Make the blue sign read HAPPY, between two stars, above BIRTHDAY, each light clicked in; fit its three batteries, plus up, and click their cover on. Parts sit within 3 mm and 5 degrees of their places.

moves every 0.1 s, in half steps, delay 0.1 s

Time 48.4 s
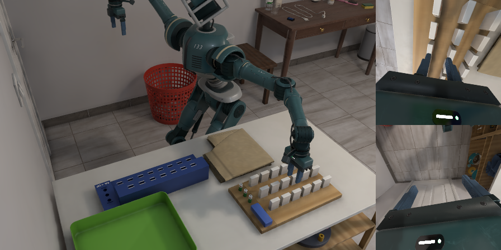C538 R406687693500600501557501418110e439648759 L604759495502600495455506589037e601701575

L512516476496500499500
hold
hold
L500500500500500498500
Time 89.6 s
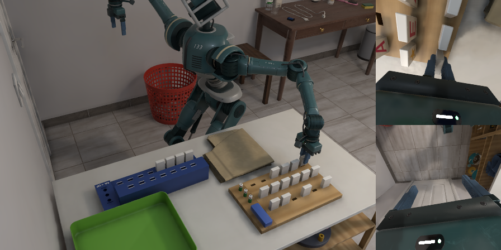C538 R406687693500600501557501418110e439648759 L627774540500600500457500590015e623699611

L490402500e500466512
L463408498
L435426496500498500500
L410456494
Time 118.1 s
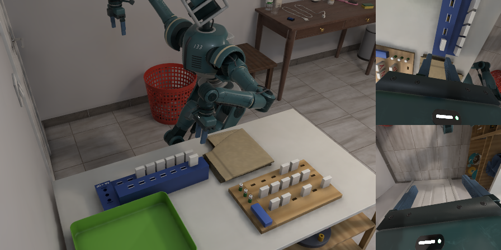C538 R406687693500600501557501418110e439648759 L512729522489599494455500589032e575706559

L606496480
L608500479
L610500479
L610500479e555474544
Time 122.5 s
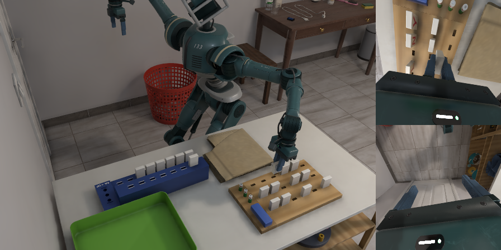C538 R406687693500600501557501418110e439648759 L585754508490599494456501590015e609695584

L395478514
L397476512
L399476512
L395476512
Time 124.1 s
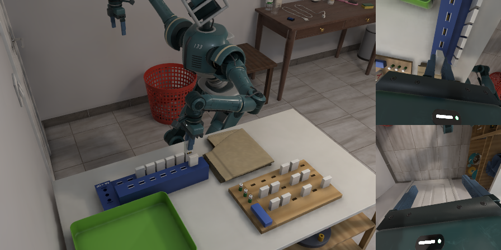C538 R406687693500600501557501418110e439648759 L495737519490599494455500589015e565706556

L484580500
L496562501
L500532502
L502510500
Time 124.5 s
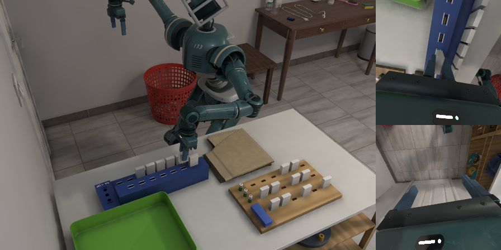C538 R406687693500600501557501418110e439648759 L492753519489599495455500589015e563710556

L502500500
L500500500
hold
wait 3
L500510500
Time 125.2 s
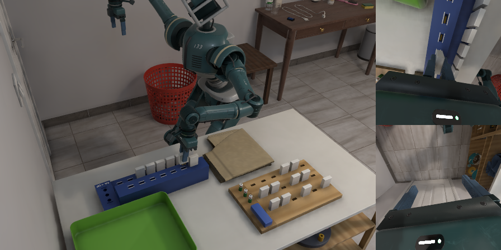C538 R406687693500600501557501418110e439648759 L492753519489599495455500589015e564711556

L500520498e502498500
L500524498
L500518500
L500518500
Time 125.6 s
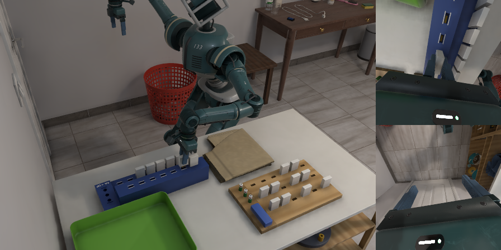C538 R406687693500600501557501418110e439648759 L492757519489599495455500589015e564711556

L500516500
L498520500
L500526500
L500534500
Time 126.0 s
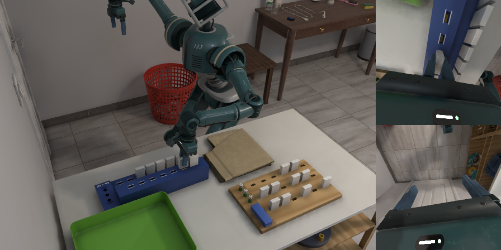C538 R406687693500600501557501418110e439648759 L492759519489599494455500589015e564711556

L500538498
L500540498
hold
hold
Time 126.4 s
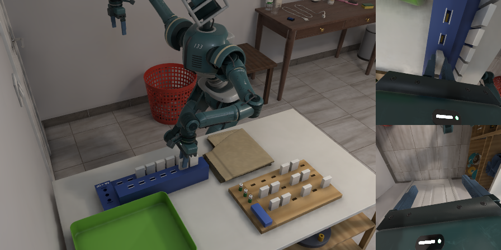C538 R407687694500600500557501418110e439648759 L492761519488599494455500589015e564712557

hold
L500516500
L500504500502500498510
L500500500
hold
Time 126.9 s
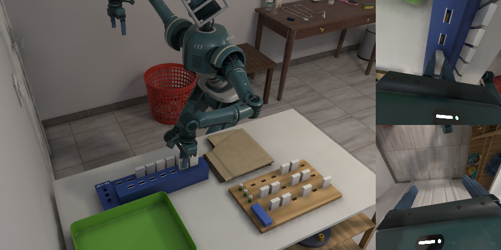C538 R406687693500600501556501417110e439648759 L492762519490599495455500589020e564712556

hold
L500494500
L500474500
L506450499
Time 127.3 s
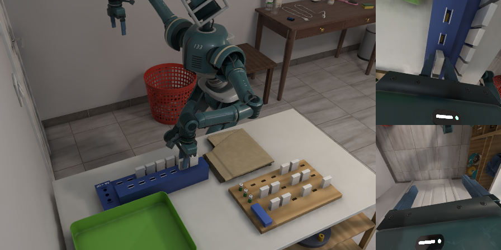C538 R406687693500600501557501418110e439648759 L492761519489599495455500589025e564712556

L528434498
L556430497500500500507
L582454495
L600484495
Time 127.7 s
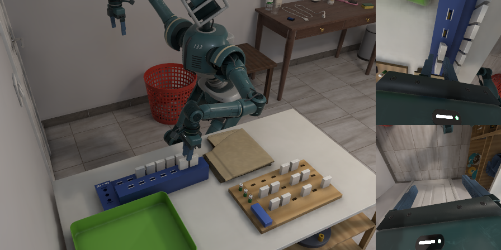C538 R406687693500600501557501418110e439648759 L498748518489599495455500589027e568708557

L610498493
L610498493
L611498495500502500500
L611500495
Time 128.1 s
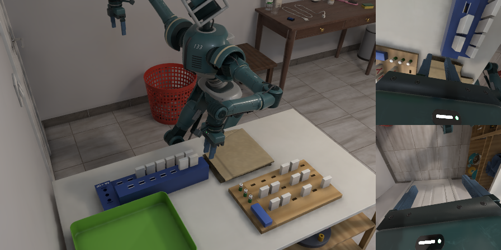C538 R406687693500600501557501418110e439648759 L521746517489599495455500589032e586702564

L608498493e562474547
L610498493e554478546
L610498493e550480549
L610498493
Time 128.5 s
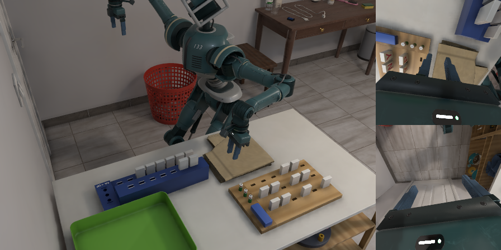C538 R406687693500600501557501418110e439648759 L545745516489599495456500590032e601696575

L608498493
L610498493
L610498493
L610498493e521496529
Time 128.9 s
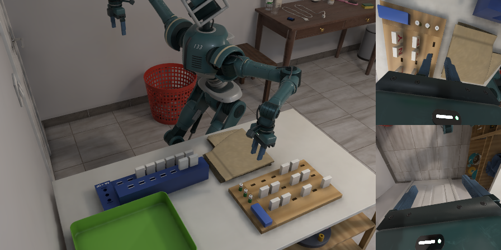C538 R406687693500600501557501418110e439648759 L569745515489599495456500590032e609692584

L608498493e518504526
L606502494
L608512493
L598528495
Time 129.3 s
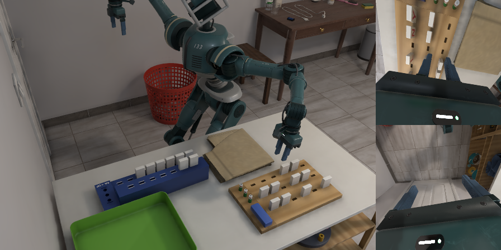C538 R406687693500600501557501418110e439648759 L591744513489599495456500590032e613692590

L572558495
L544584495498500500500
L520582497
L506564499e499524492
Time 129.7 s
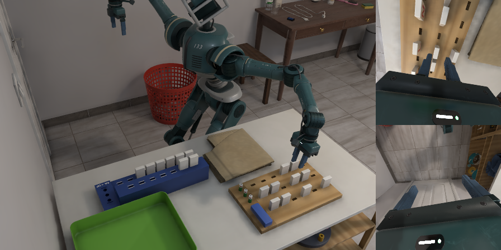C538 R406687693500600501557501418110e439648759 L609754512489599495456500590032e613694590

L500534500
hold
hold
hold
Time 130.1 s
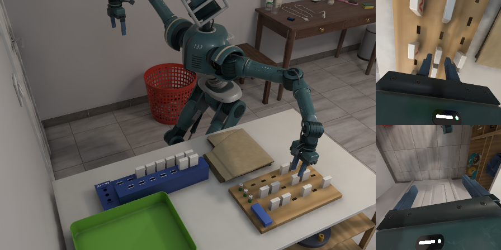C538 R406687693500600501557501418110e439648759 L611765512489599494456500590032e613697589

L500524500500500498500
L500548500500500498489
L500558500
L500552500
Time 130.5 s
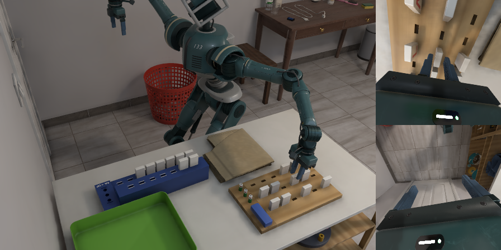C538 R406687693500600501557501418110e439648759 L611772512489599494456501590023e612698588

L498532500500502498500
L500510500
L500500500500500500500
L500500500500500500479
L500500500
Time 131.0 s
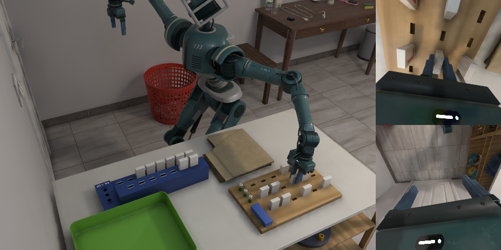C538 R406687693500600501557501418110e439648759 L611778512490599494456501590021e611700587

hold
hold
hold
hold
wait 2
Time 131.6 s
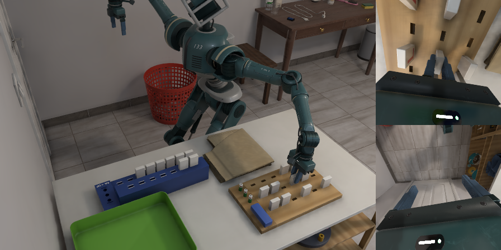C538 R406687693500600501557501418110e439648759 L611778512490599494456501590016e611700587

L500496500
L500474500
L500448500
L500420500
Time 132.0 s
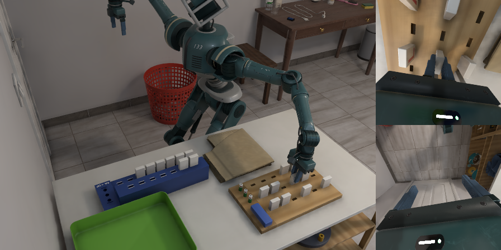C538 R406687693500600501557501418110e439648759 L611775512490599494456501590015e612699587

L502398500e508482515
L500390502
L498392502
L486394500
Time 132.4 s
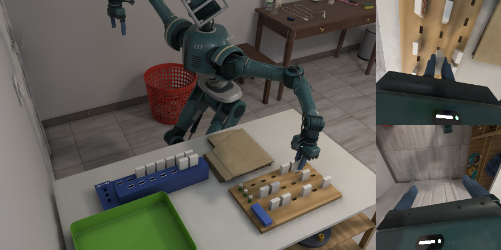C538 R406687693500600501557501418110e439648759 L611755512490599494456501590015e613695590

L468402501
L436430502
L409460502
L395486500e489502481
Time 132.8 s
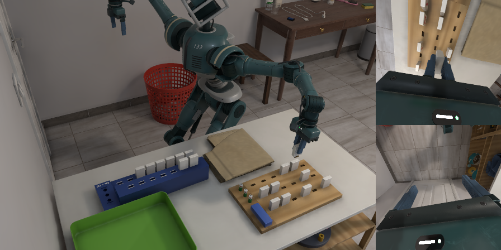C538 R406687693500600501557501418110e439648759 L603734512491599494456501590015e612689590

L389498499500498502500e486510476
L389502501
L389502503500500502500
L391502501
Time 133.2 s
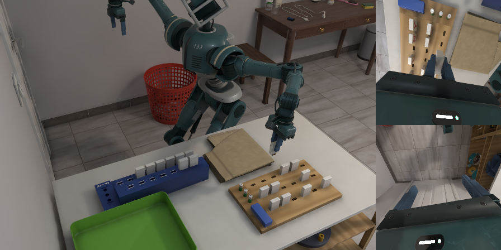C538 R406687693500600501557501418110e439648759 L580733512490599494456501590015e609689586

L389502501
L389502501
L391502501
L389504503
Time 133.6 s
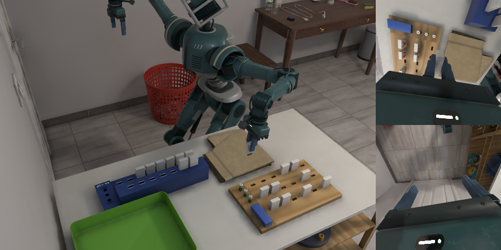C538 R406687693500600501557501418110e439648759 L555733513490599494456501590015e602692577

L391502503
L389502501
L391502501
L389502501
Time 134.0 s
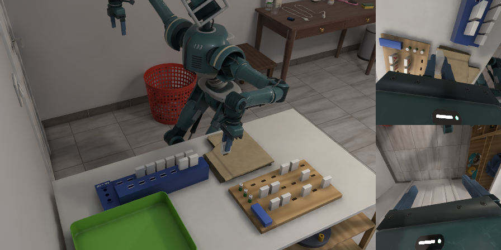C538 R406687693500600501557501418110e439648759 L531734513490599494456501590015e589700566

L391502501500498502500e411530463
L391502501e408518470
L389502501500500500500
L393510502
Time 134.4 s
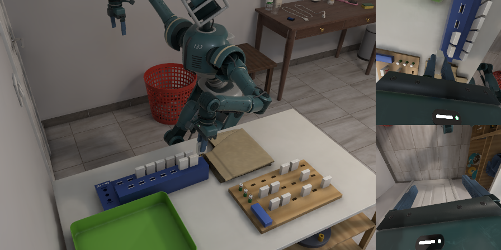C538 R406687693500600501557501418110e439648759 L507734513489599495455500589015e569708557

L397520502
L417548501
L441578501
L472580500
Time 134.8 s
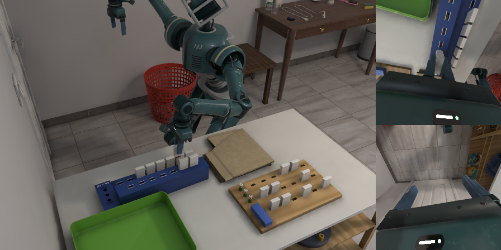C538 R406687693500600501557501418110e439648759 L485739514490599495455500589015e549711555

L492564499
L500534500
hold
L500500500
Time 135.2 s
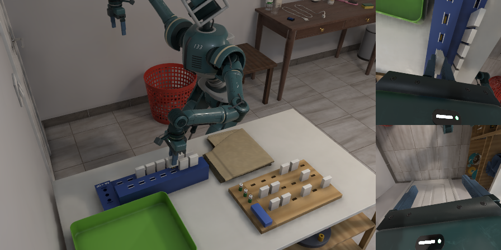C538 R406687693500600501557501418110e439648759 L481753513490599494455500589015e549716555

hold
hold
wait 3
L500510500
L502520500
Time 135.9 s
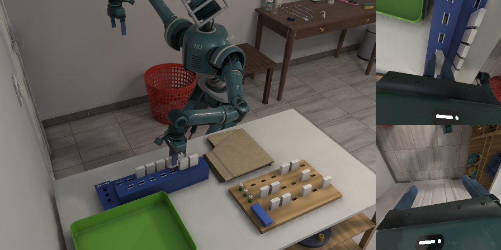C538 R406687693500600501557501418110e439648759 L481753513490599494455500589015e549716555

L502522500
L500520500
L500518500
L500516500
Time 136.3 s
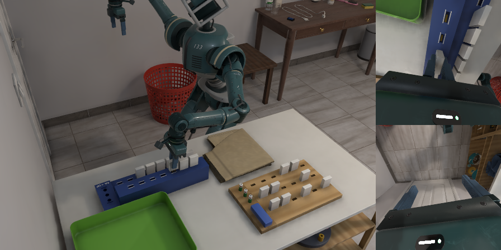C538 R406687693500600501557501418110e439648759 L481758513490599494455500590015e549717556

L500520500
L500526500
L500534500
L500540498
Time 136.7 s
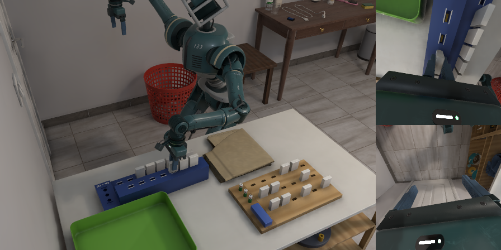C538 R406687693500600501557501418110e439648759 L481760513489599494455500589015e550718556

L500540498
hold
hold
L500516500
L502504500502500498510
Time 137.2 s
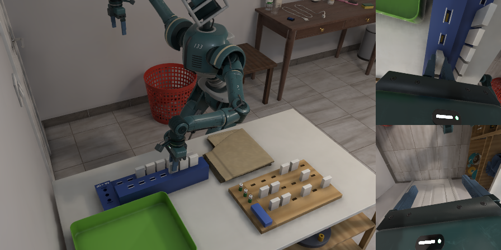C538 R407687694500600500557501418110e439648759 L481761513489599494455500589015e550719556

L502500500
hold
hold
L498494500
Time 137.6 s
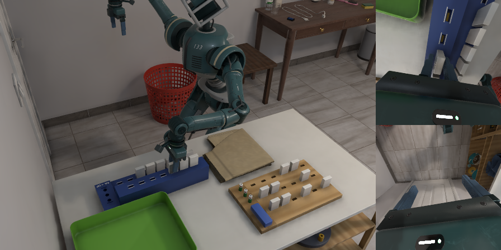C538 R406687693500600501557501418110e439648759 L482761513490599495455500589025e550718556

L500476500
L500452500
L504422499
L512406500
